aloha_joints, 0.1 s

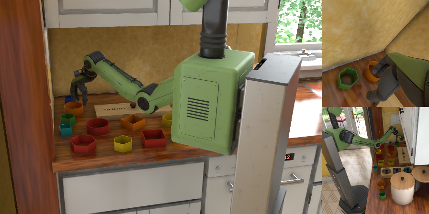R joints 51 14 63 -79 14, 717 -311 90, 0 0 -100, 93 -38 0, 50, tips 15 14 125, 24 79 126, 6 79 125, -10 40 66. Torso joints 750. Base. Camera -236 896 710, 39 -83 -39, -90 -44 2
[0.894, 0.238, 1.098, -1.377, 0.249, 0.52, 0.015, 0.014, 0.125, 0.024, 0.079, 0.126, 0.006, 0.079, 0.125, -0.010, 0.040, 0.066, 0.750, 0.000, 0.000, 0.000]

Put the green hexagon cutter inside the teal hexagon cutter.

[0.889, 0.242, 1.104, -1.380, 0.249, 0.52, 0.015, 0.014, 0.125, 0.024, 0.079, 0.126, 0.006, 0.078, 0.125, -0.010, 0.040, 0.066, 0.750, 0.003, 0.000, 0.022]
